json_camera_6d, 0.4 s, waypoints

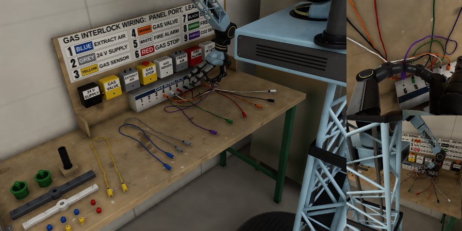R 202 -178 1538, -19 86 47, -89 5 -46, 0, tips 0 -14 158, 30 126 155, 0 10 160, -30 126 155. Base. Camera 757, -9 -85 -53
{"arm": {"position": [0.202, -0.178, 1.538], "rotation": [0.423, 0.499, -0.757, -0.887, 0.054, -0.460], "gripper": 0.000, "thumb": [0.000, -0.014, 0.158], "index": [0.030, 0.126, 0.155], "middle": [0.000, 0.010, 0.160], "ring": [-0.030, 0.126, 0.155]}, "base": [0.000, 0.000, 0.000]}

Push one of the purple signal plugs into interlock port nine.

{"arm": {"position": [0.197, -0.173, 1.597], "rotation": [0.685, 0.391, -0.615, -0.706, 0.147, -0.693], "gripper": 0.000, "thumb": [0.000, -0.011, 0.156], "index": [0.030, 0.126, 0.155], "middle": [0.000, 0.005, 0.157], "ring": [-0.030, 0.126, 0.156]}, "base": [0.000, 0.000, 0.001]}
